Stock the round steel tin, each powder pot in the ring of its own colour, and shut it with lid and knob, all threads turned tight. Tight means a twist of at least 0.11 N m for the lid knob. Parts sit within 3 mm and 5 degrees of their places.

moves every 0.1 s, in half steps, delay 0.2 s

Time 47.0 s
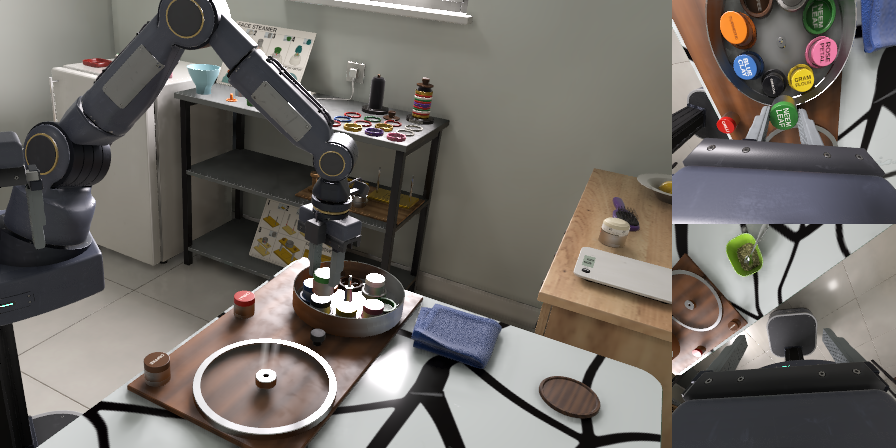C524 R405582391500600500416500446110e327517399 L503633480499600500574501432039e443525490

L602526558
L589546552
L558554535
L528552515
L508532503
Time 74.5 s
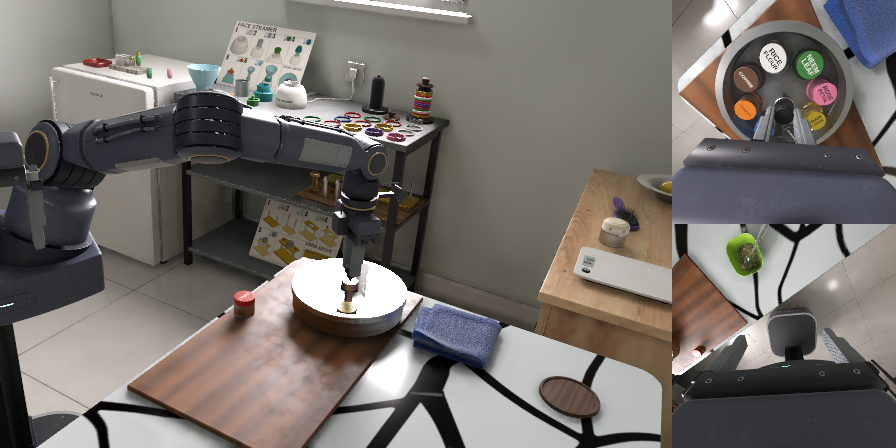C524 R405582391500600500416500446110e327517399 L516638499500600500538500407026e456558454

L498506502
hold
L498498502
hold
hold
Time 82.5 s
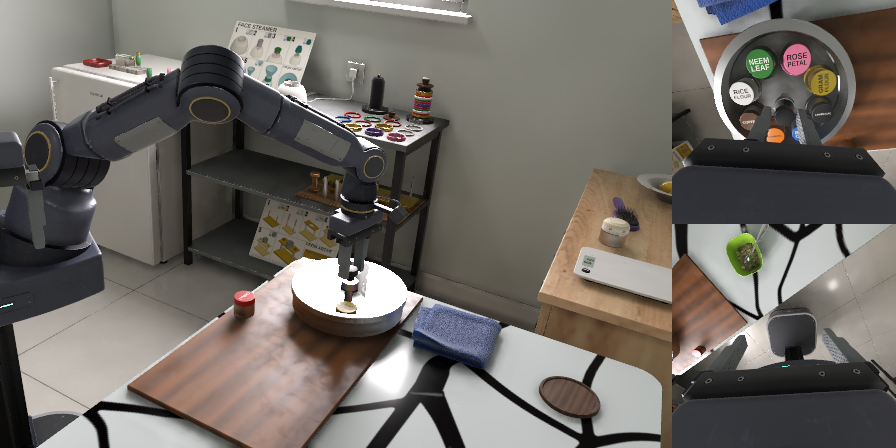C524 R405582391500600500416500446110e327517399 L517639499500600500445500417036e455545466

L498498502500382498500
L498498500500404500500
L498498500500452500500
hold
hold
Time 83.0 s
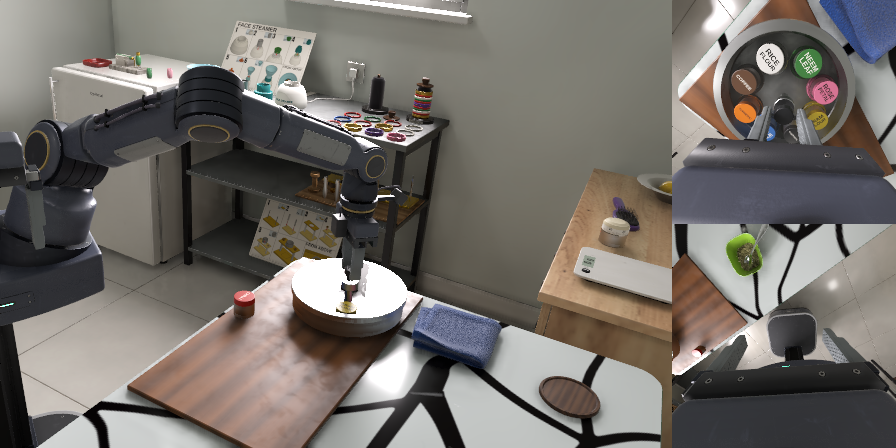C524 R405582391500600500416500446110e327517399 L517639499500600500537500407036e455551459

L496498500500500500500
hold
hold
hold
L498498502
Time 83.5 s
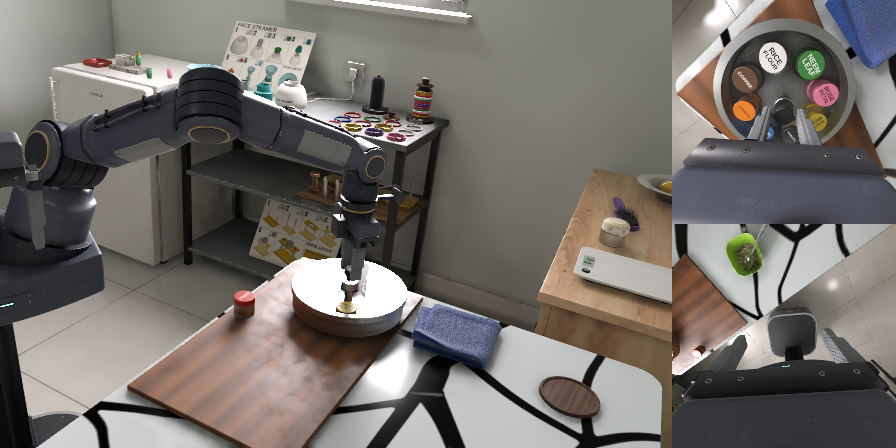C524 R405582391500600500416500446110e327517399 L516640499500600500538500408036e455551459

hold
hold
hold
L498498502500500498483
hold
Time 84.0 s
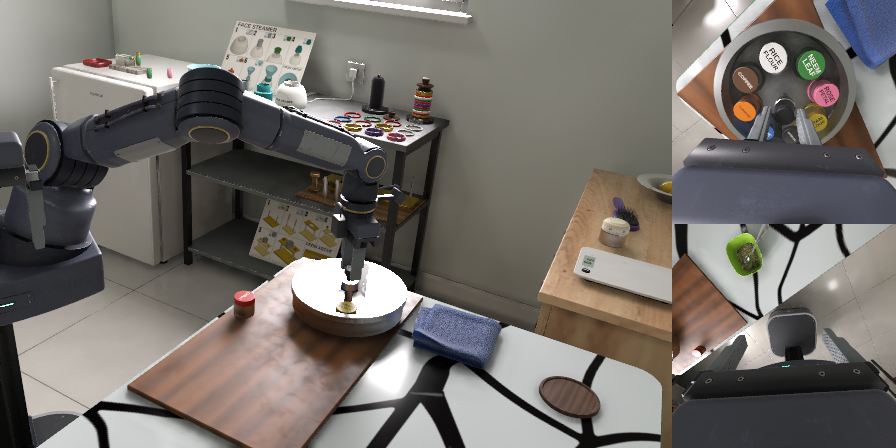C524 R405582391500600500416500446110e327517399 L516640499500600500538500408036e455552459

hold
hold
hold
hold
L496498502500526500500e502502500
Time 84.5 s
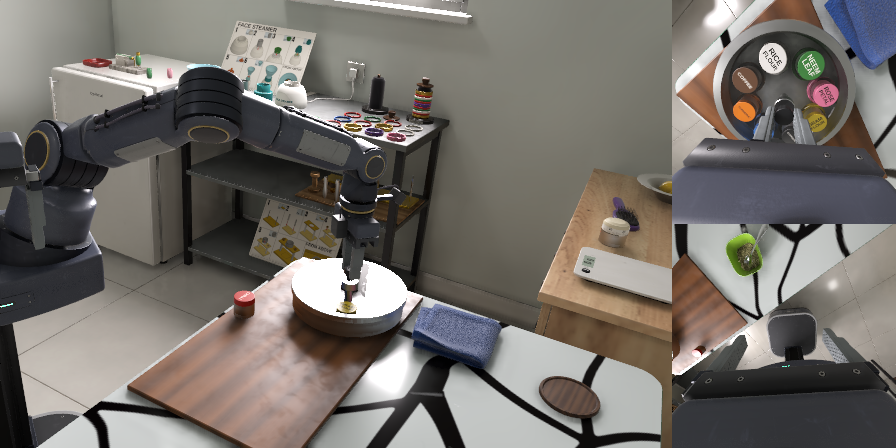C524 R405582391500600500416500446110e327517399 L517640499500600500538500408026e455551459

L496498502500572500490
L496498502500608500500
L496498502500622500500
L496498502500624500500
L496498502500620500500e499484524
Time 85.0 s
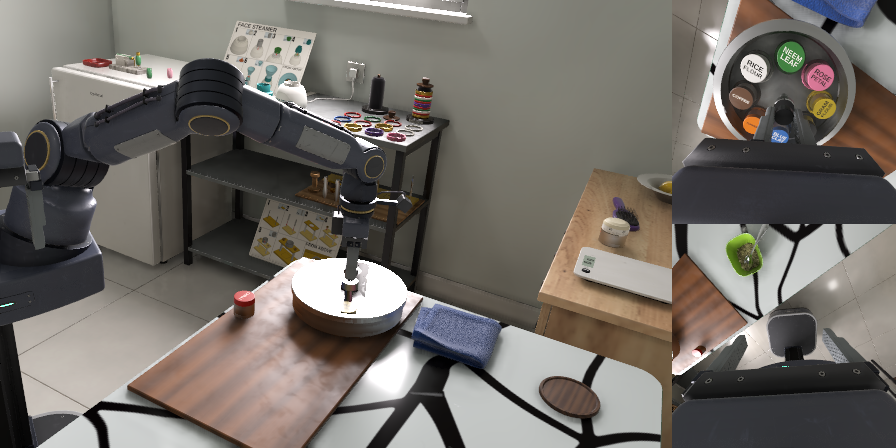C524 R405582391500600500416500446110e327517399 L516640499501600500483500401026e455549461

L496496502500622500500
L496496502502620500500
L496496502502622500500
L496496502500620500500
L496496502500624500500
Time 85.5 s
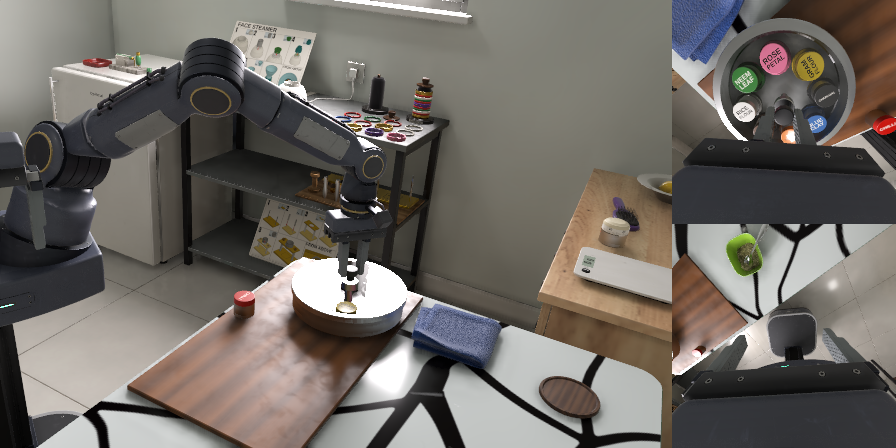C524 R405582391500600500416500446110e327517399 L517640499500600500408500461026e454543469

L496496502500624500500
L496496502500620500500
L496496502500620500500e499490526
L496496502500622500500
L496496502500622500500
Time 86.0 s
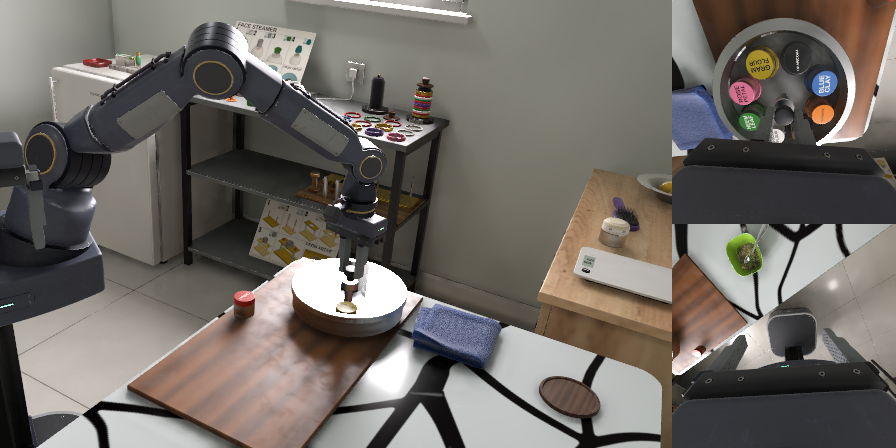C524 R405582391500600500416500446110e327517399 L517640499500600500431500572026e454538478

L496496502500624500500
L496496502500620500500
L496496502500620500500
L496496502500620500500
L496496502500622500500
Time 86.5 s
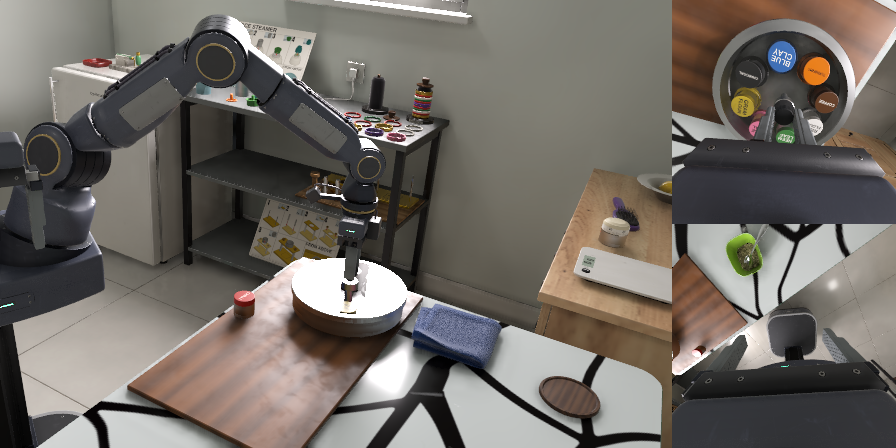C524 R405582391500600500416500446110e327517399 L517640499500600500533500594026e453536486

L496496502500624500500
L496496502500622500500
L496496502500622500500
L496496502500624500500e499500522
L496496502500620500500
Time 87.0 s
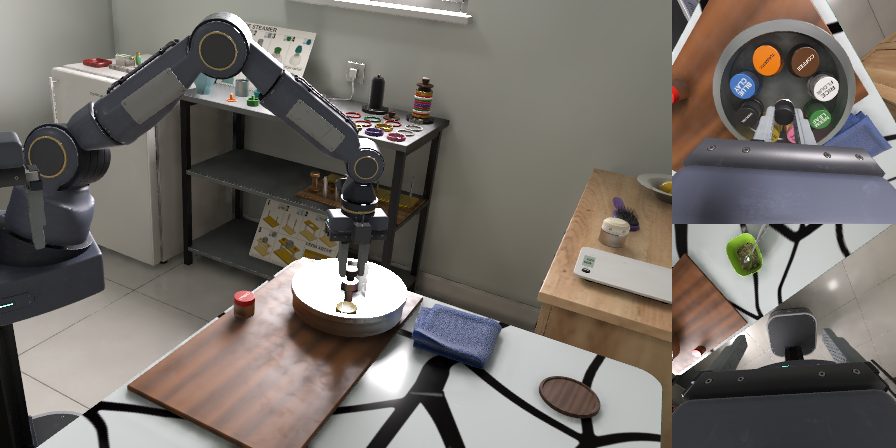C524 R405582391500600500416500446110e327517399 L517640499500600500599500512026e453535494

L496496502500622500500
L496496502500622500500
L496496502500624500500
L496496502500620500500
L498496502500596500500
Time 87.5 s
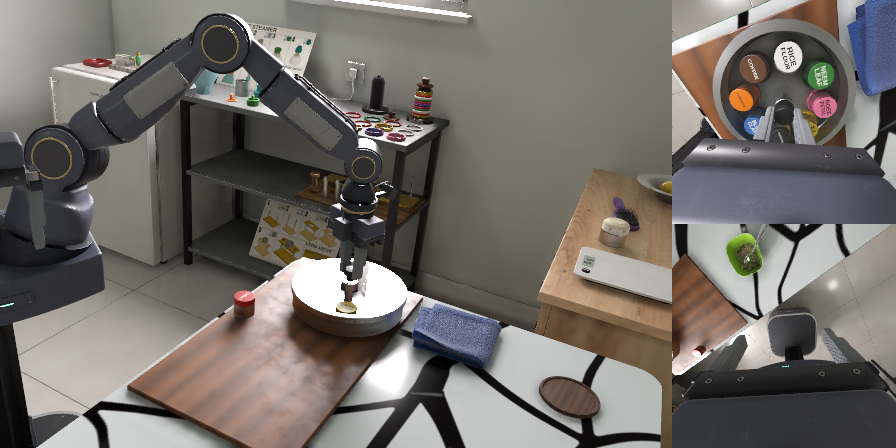C524 R405582391500600500416500446110e327517399 L517640499500600500556500417026e453535501

L498496502500546500500
L498496502500514500500
hold
hold
L498496502500500500510
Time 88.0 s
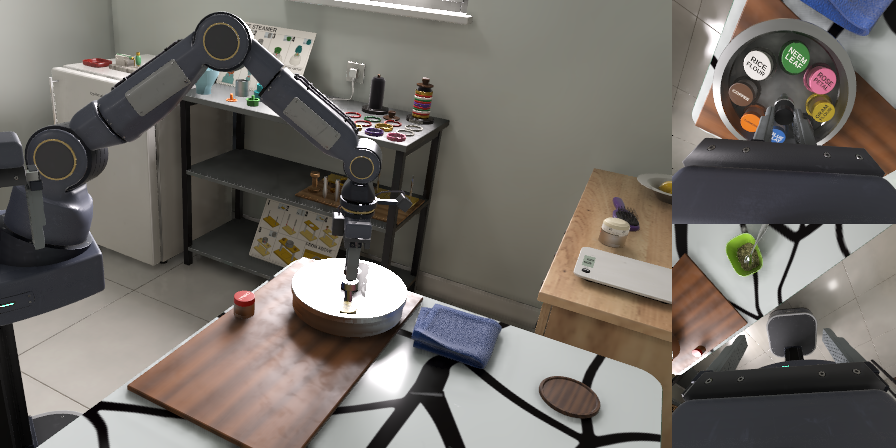C524 R405582391500600500416500446110e327517399 L516640499500600500504500400026e452536505

hold
hold
hold
hold
hold
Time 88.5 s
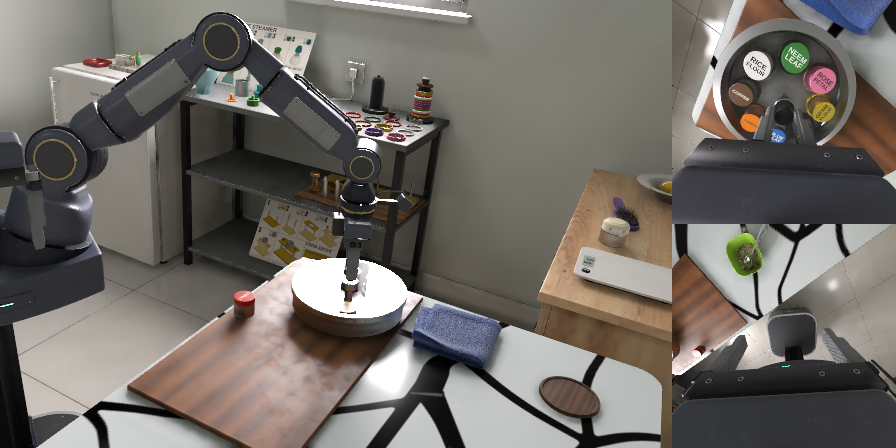C524 R405582391500600500416500446110e327517399 L516640499500600500504500400026e452536505

hold
hold
L496498500500472500500
L496498500500426500500
L498496500500392500500
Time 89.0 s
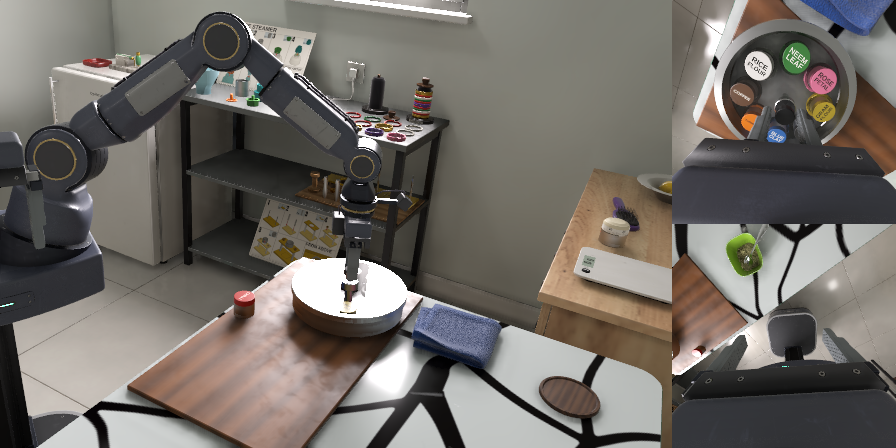C524 R405582391500600500416500446110e327517399 L517640499500600500506500400036e452536505

L498498500500378498500
L498498500500378498500
L496498500500378500500
L498498500500380500500
L498498500500378500500e504502466
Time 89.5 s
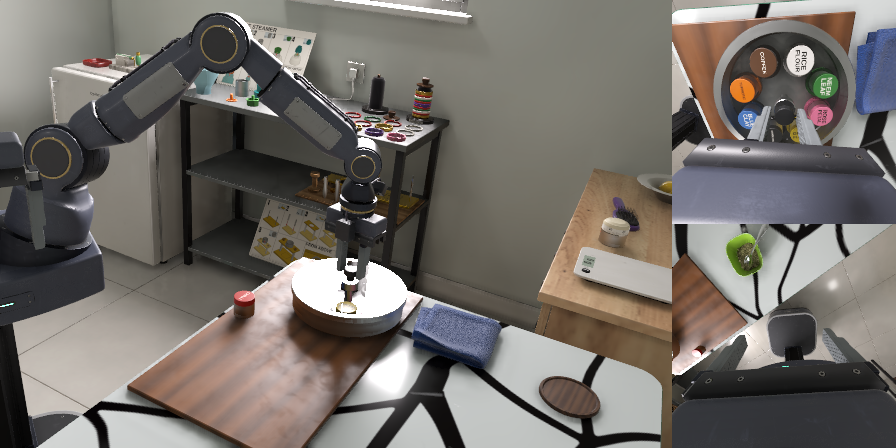C524 R405582391500600500416500446110e327517399 L516640499500600500587500450036e452535500

L498498502500378500500
L496498502500380500500
L496498500500380500500
L498496500500378500500
L498496500500378500500
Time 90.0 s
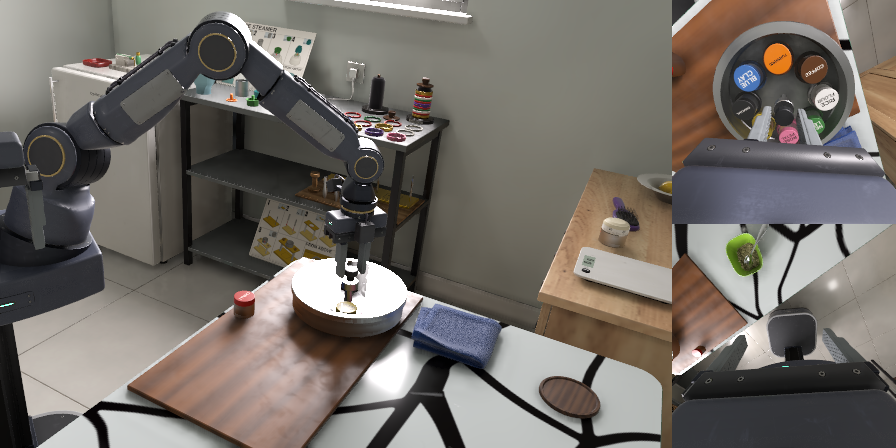C524 R405582391500600500416500446110e327517399 L516640499500600500584500555036e453535492

L498498502500378498500
L498498502500378498500e502510462
L498498500500378500500
L498498500500380500500
L498498502500380500500
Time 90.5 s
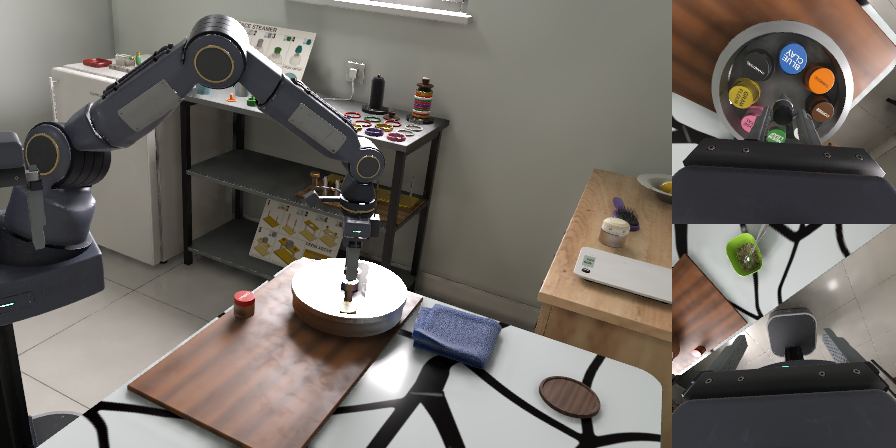C524 R405582391500600500416500446110e327517399 L516639499500600500488500599036e453536484

L496498500498378500500
L498498500500380500500
L496498500500378500500
L498498500500378498500
L498498502500378498500e504522462
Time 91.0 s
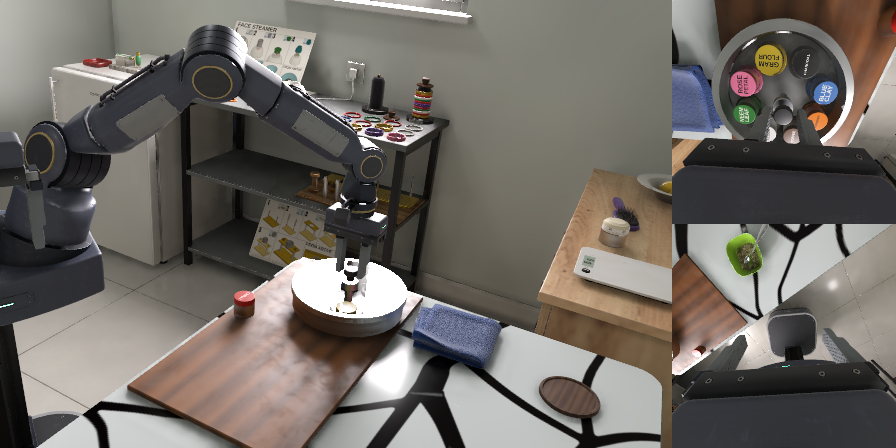C524 R405582391500600500416500446110e327517399 L516640499499600500406499535036e454539476

L498498502500378500500
L498498500500378500500
L498498500500380500500
L496498502500378500500
L496498502500378500500
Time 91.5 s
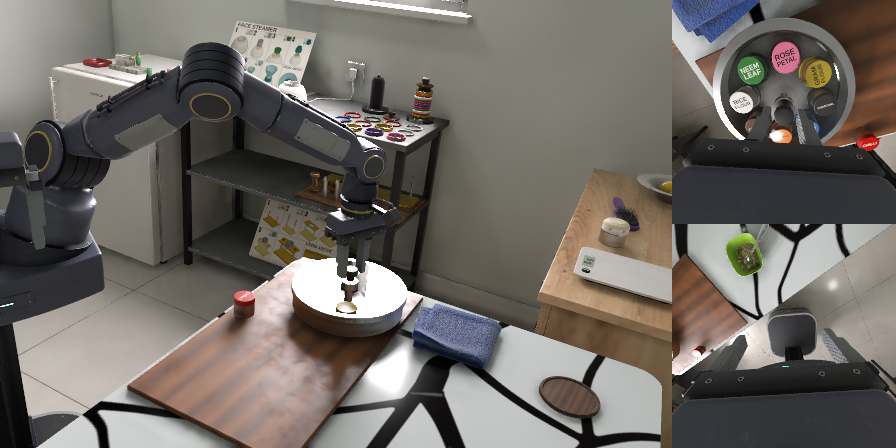C524 R405582391500600500416500446110e327517399 L517640499500600500427500432036e455544467

L498498502500378500500e503528472
L498498500500380498500
L498498500500406500500
L498498502500454500500
L498498502
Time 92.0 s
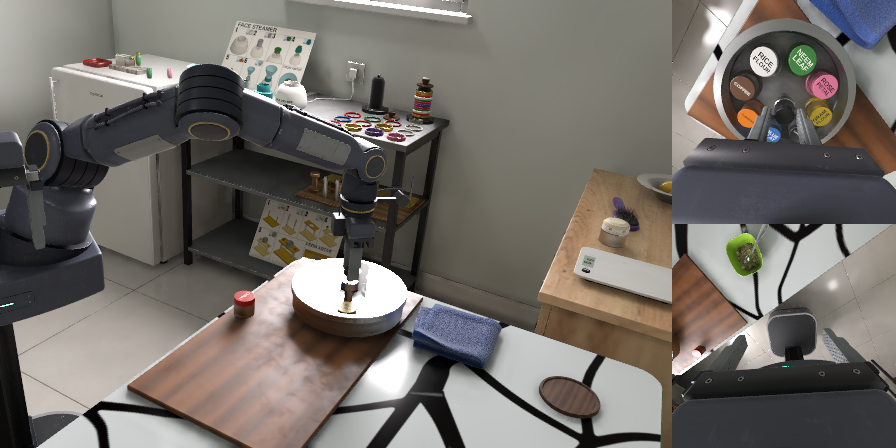C524 R405582391500600500416500446110e327517399 L516640499500600500527500404036e455551460

hold
L498496500500500500500
hold
L498498502
L496498502500500500483
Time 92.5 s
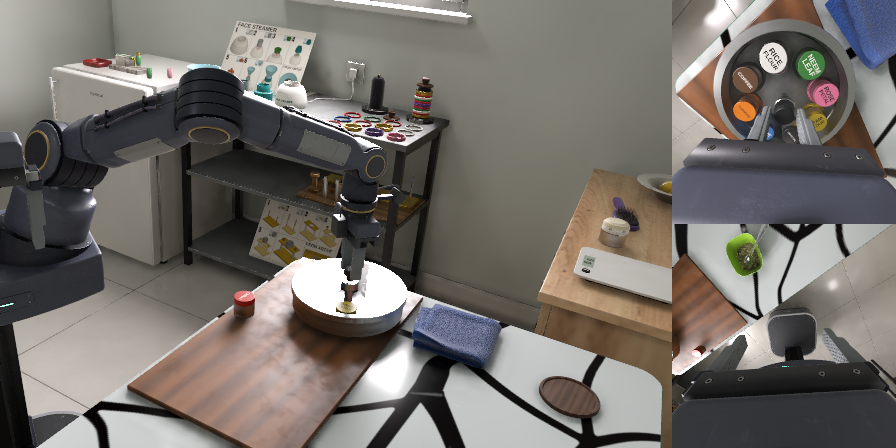C524 R405582391500600500416500446110e327517399 L516639499500600500538500408036e456552459

hold
L498498500
hold
hold
hold
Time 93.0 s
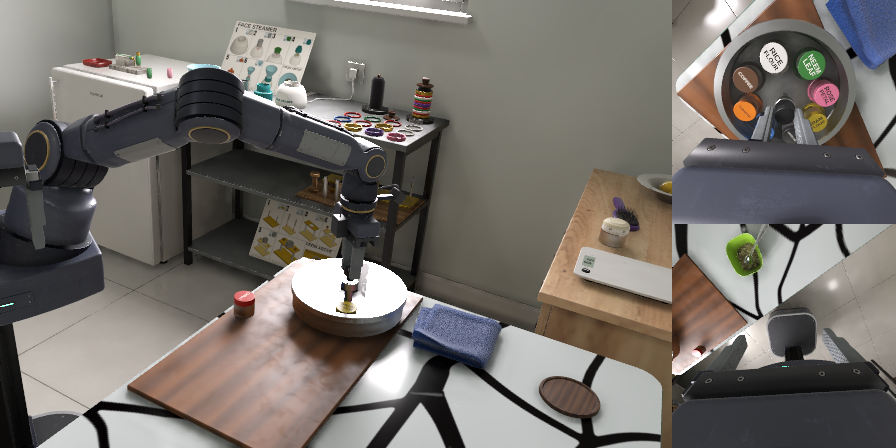C524 R405582391500600500416500446110e327517399 L516640499500600500538500408027e456552459

L498498502500526500500
L498498502500574500500
L498498502500610498490e498482516
L498498502500618498500
L498498502500622500500
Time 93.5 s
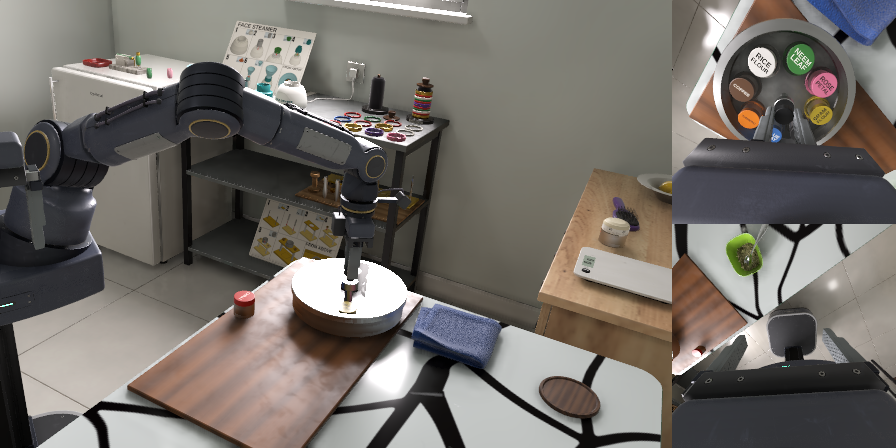C524 R405582391500600500416500446110e327517399 L516640499500600500505500400026e455550461

L498498502500620500500
L498498502500622500500
L498498500500622500500
L496498500500620500500e497484524
L496498500500622500500
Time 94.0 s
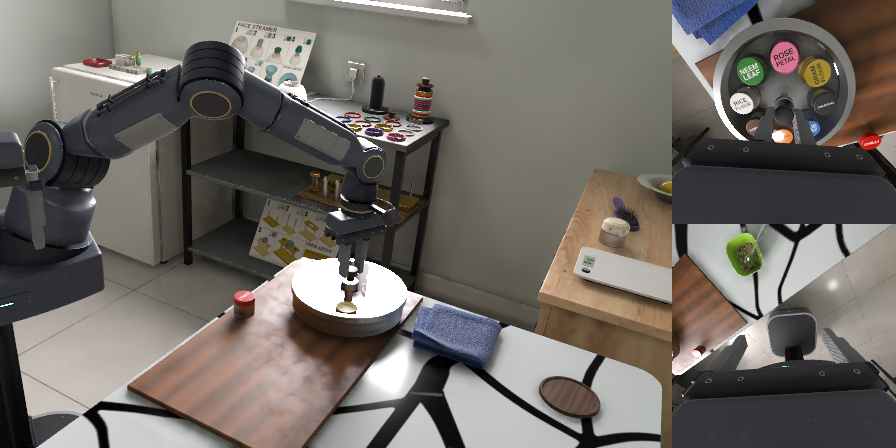C524 R405582391500600500416500446110e327517399 L517640499500600500413500451026e455544467

L496498500500622500500
L496498500500620500500
L496498500500622500500
L496498500500620500500
L496498502500622500500
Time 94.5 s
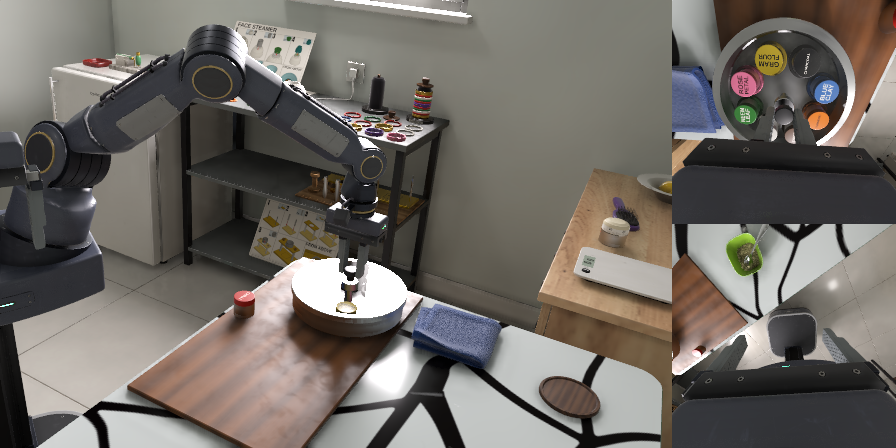C524 R405582391500600500416500446110e327517399 L517640499500600500417500555026e454539475

L496498502500622500500
L496498502500622502500e501496526
L496498502500620502500
L494498501500620500500
L496498502500622500500
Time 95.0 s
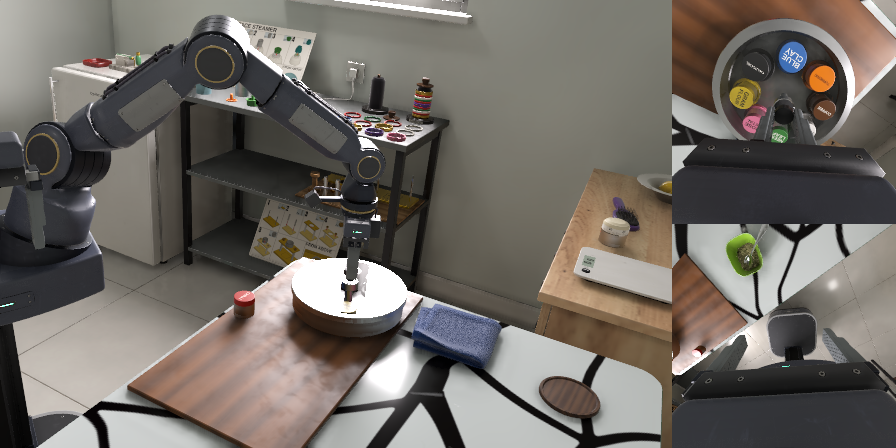C524 R405582391500600500416500446110e327517399 L517640499500600500502500600026e453536484

L496500502500622500500
L496500502500620500500
L496500502502622500500
L496500502502618500500
L496500502500620500500
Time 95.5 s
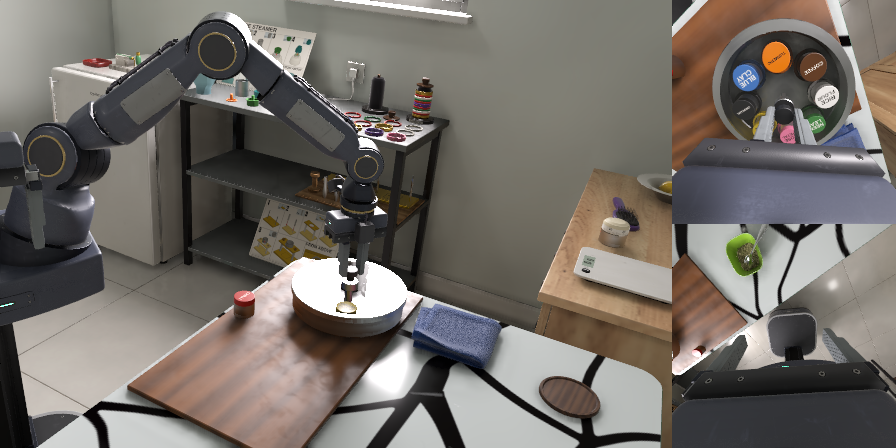C524 R405582391500600500416500446110e327517399 L517640499500600500594500533026e453535492

L496500504500620500500
L496500504500624500500
L496500502500622500500e500504520
L498500502500622500500
L498500502500620500500
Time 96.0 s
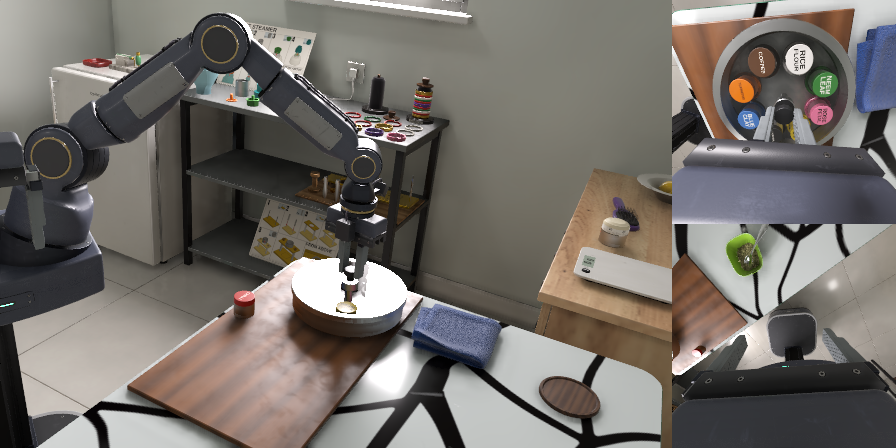C524 R405582391500600500416500446110e327517399 L516640499500600500572500431026e453535500

L498500502500594500500
L498500502500548500500
hold
hold
L498500502500500500510
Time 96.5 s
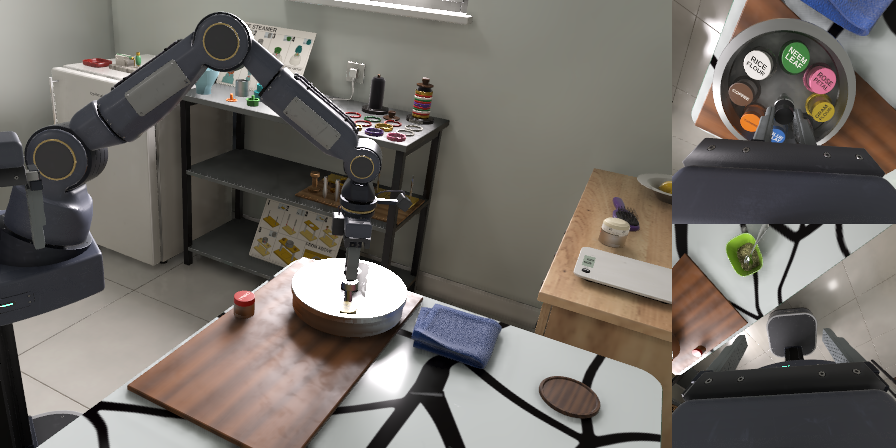C524 R405582391500600500416500446110e327517399 L516640499500600500504500400026e452536505

hold
hold
hold
hold
hold
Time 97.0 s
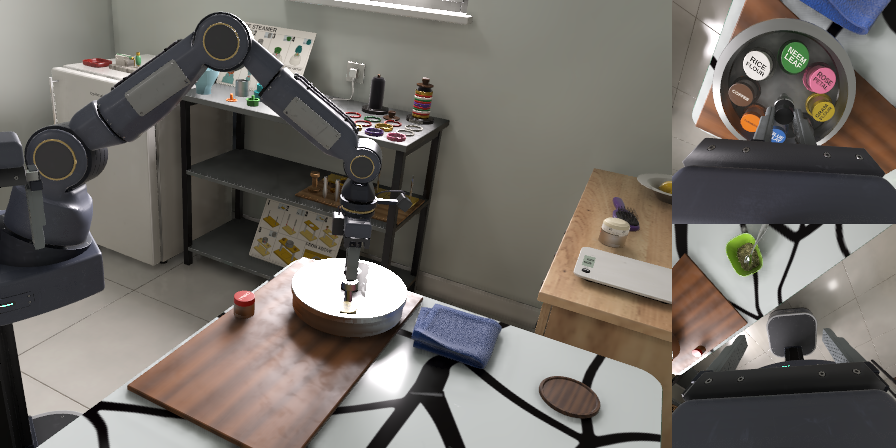C524 R405582391500600500416500446110e327517399 L516640499500600500503500400026e452536505

hold
hold
L498498500
hold
L498496500500490498500
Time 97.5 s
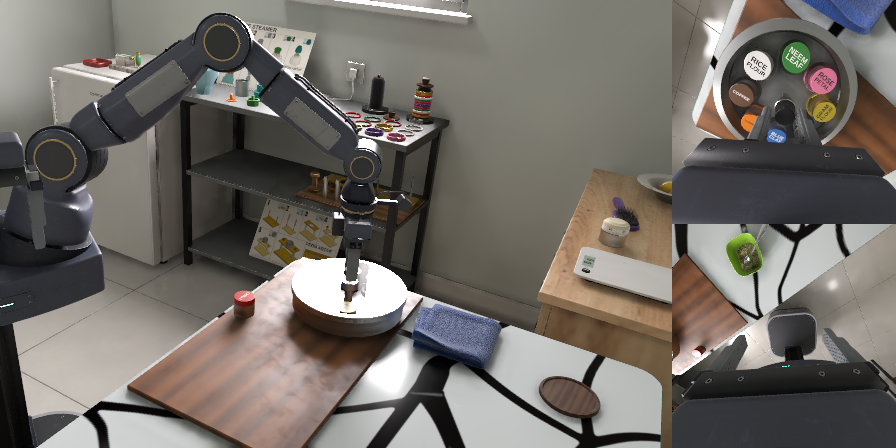C524 R405582391500600500416500446110e327517399 L516640499500600500504500400036e453536505

L498498500500452498500
L498498500500408500500
L496498500500386500500
L496496500500382500500
L498496500500382500500
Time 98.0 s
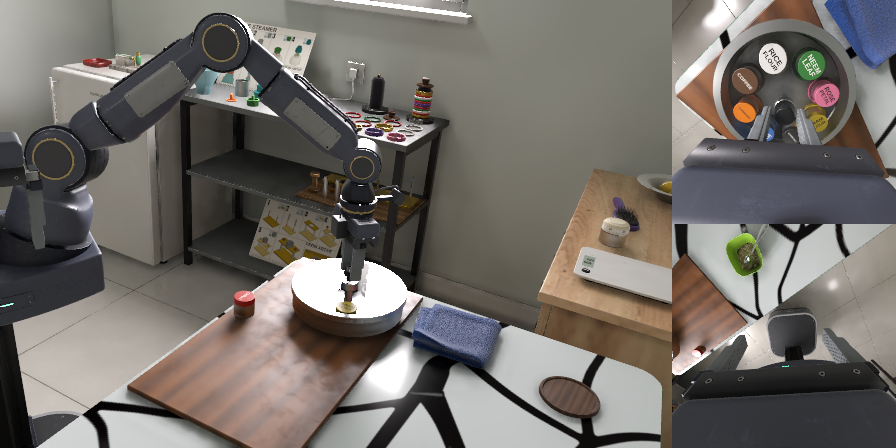C524 R405582391500600500416500446110e327517399 L516640499500600500537500407036e452535503

L498498500500384500500
L498500502500382500500
L498498502500380500500
L498498500500380500500
L496498500500380500500
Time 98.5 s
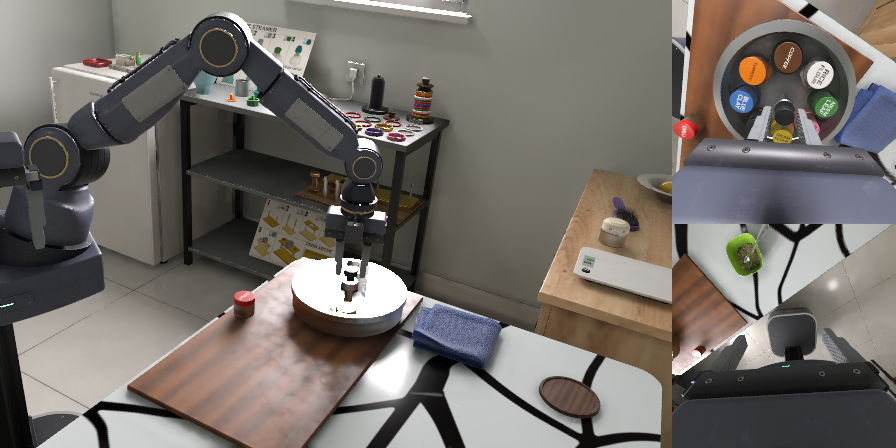C524 R405582391500600500416500446110e327517399 L516640499500600500600500499036e453535496

L496498500500384500500
L498498502500382500500
L498498502500382500500
L498498502500380500500
L498498500500384500500
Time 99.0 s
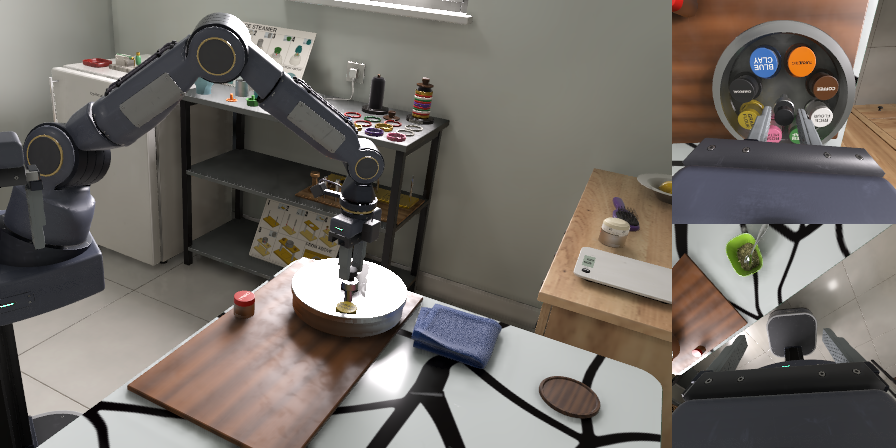C524 R405582391500600500416500446110e327517399 L516640499500600500548500588036e453535489

L498498500500384498500
L498498500500382498500
L498496500500382500500
L498496500500380500500e504516462
L496498500500382500500
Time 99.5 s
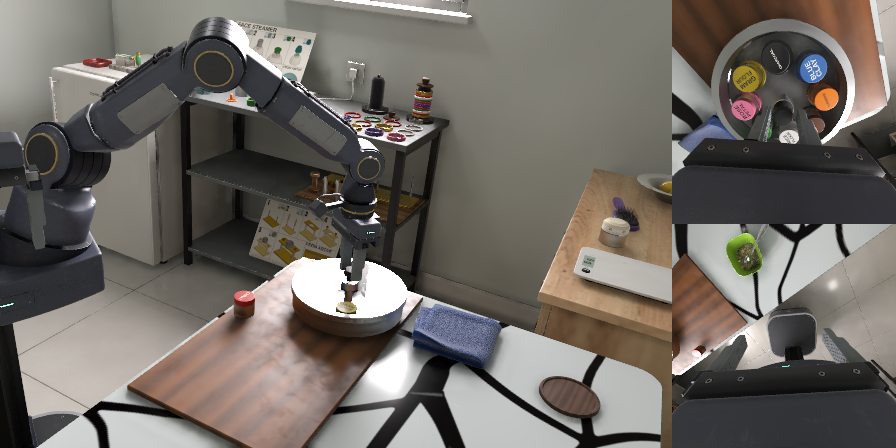C524 R405582391500600500416500446110e327517399 L516640499500600500445500584036e454537482

L496498502500380500500
L498498502500382500500
L498498502500380498500
L498498500500380498500
L498498500500384500500e504524466
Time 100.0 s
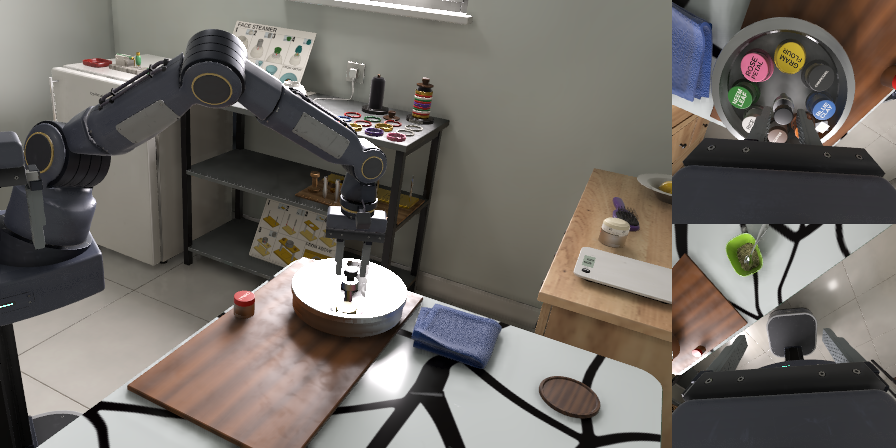C524 R405582391500600500416500446110e327517399 L516640499500600500400500491036e454541473

L498498500500384500500
L498500500500380500500
L498498502500388498500
L498498502500432498500
L496498502500474500500
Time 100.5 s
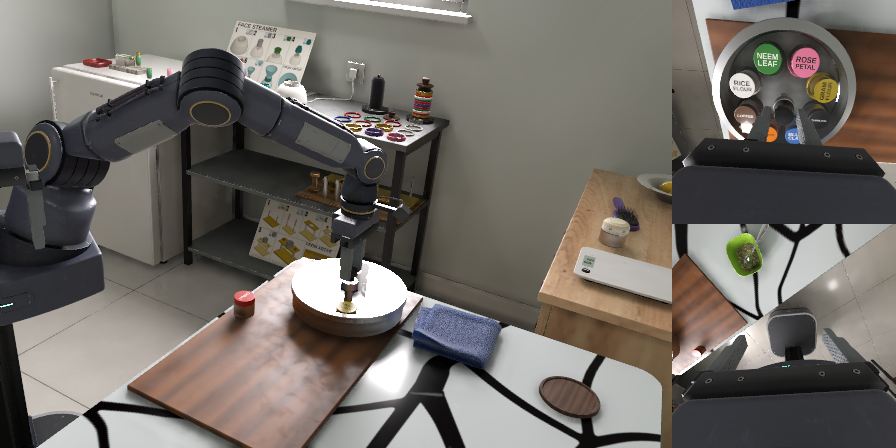C524 R405582391500600500416500446110e327517399 L517640499500600500460500408036e455546465

hold
hold
L498498502500500500483
hold
hold
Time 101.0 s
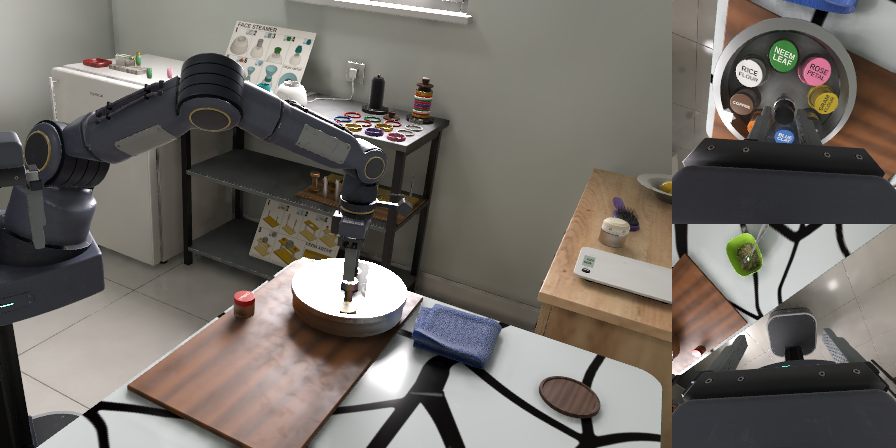C524 R405582391500600500416500446110e327517399 L516640499500600500480500402036e455548463

hold
hold
hold
L498496502500508498500
L498496502500548498490
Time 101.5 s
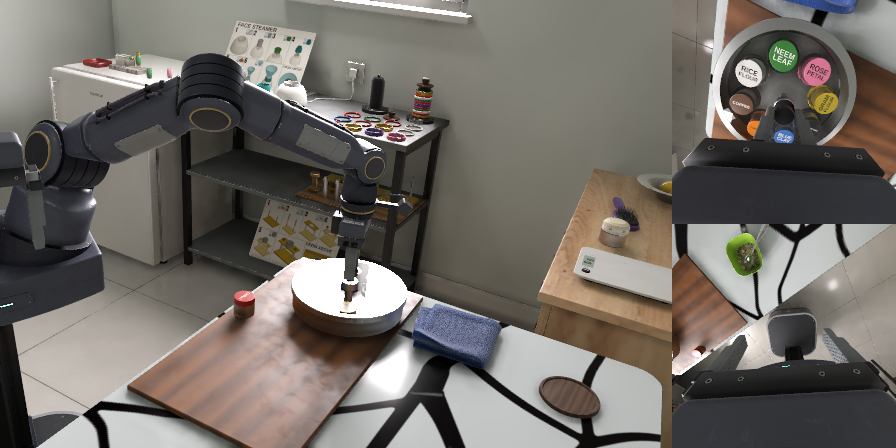C524 R405582391500600500416500446110e327517399 L516640499500600500480500402026e455548463

L498498500500588500500e500488516
L498498500500610500500
L498498500500614500500
L498498500500616500500
L498498500500614500500
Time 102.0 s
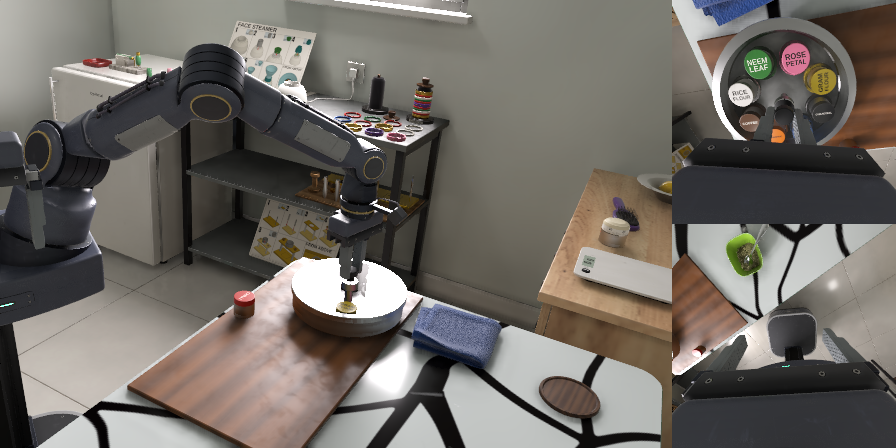C524 R405582391500600500416500446110e327517399 L516640499500600500426500433026e455545467

L496498500500612500500e497486524
L496498500500612500500
L496498500500614500500
L496498500498616500500
L496498500498614500500
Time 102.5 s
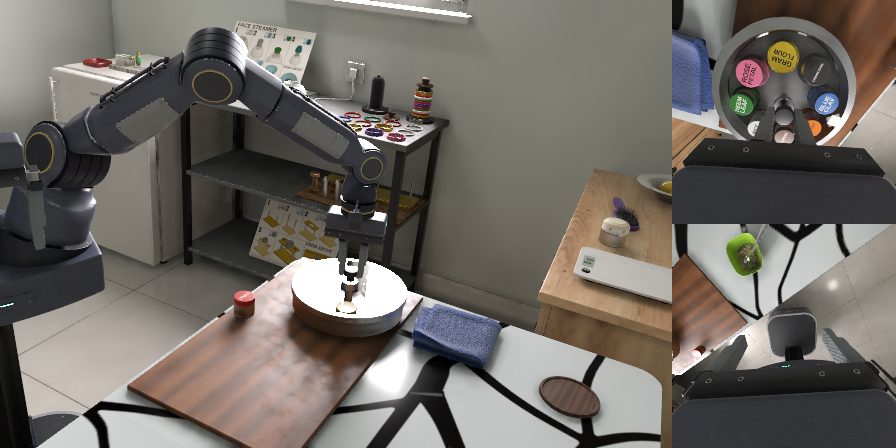C524 R405582391500600500416500446110e327517399 L517640499500600501405500530026e454540474

L496498500500614500500
L496498500500614500500
L494498501500612500500
L494498501500612502500e499496522
L494498501500614502500
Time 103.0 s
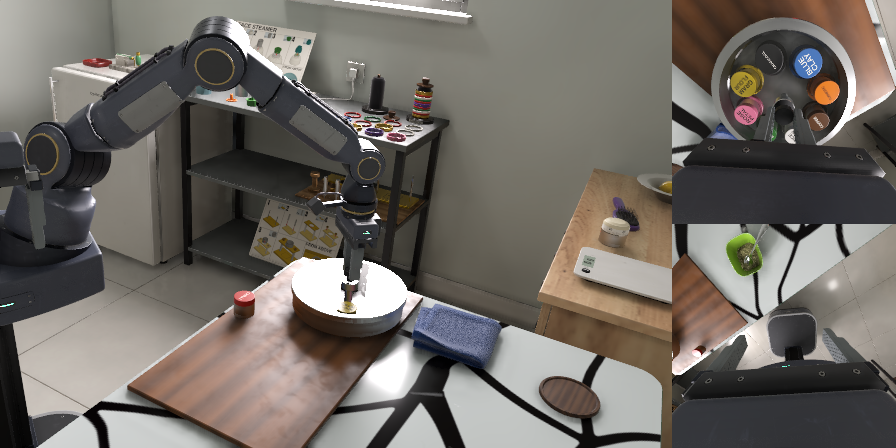C524 R405582391500600500416500446110e327517399 L517640499501600500479500598026e454537483

L494498501500616502500
L494498501500616500500
L496498502500616500500
L496498502502612500500
L496498502502614500500
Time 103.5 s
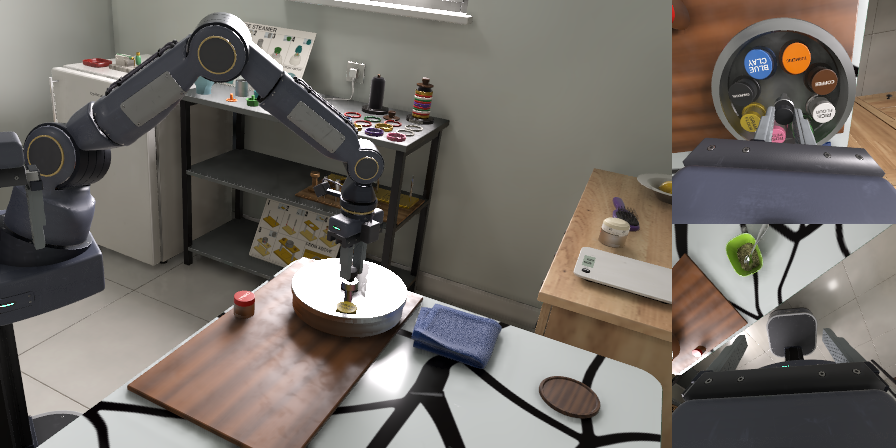C524 R405582391500600500416500446110e327517399 L517640499501600500567500575026e453535490

L496498504502612500500
L496498504500614500500
L496498504500610500500
L496498502500596500500
L498498502500578500500
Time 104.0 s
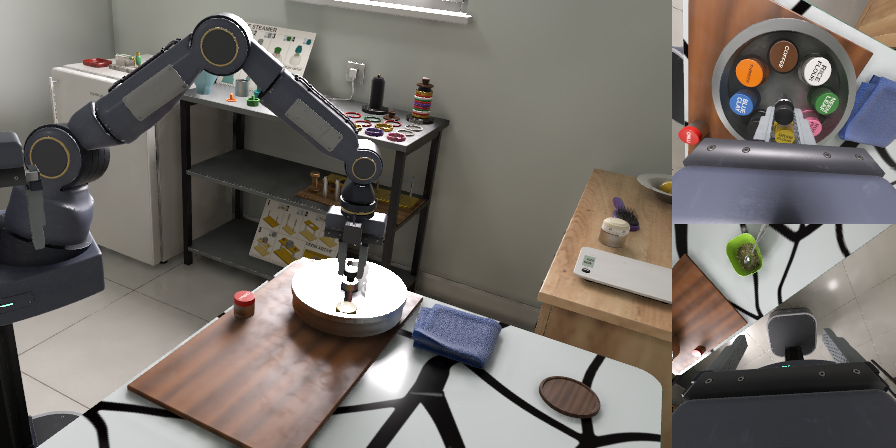C524 R405582391500600500416500446110e327517399 L517640499500600500595500470026e453535498

L498498502500558500500
L498498502500544500500
L498498502500526500500
hold
hold
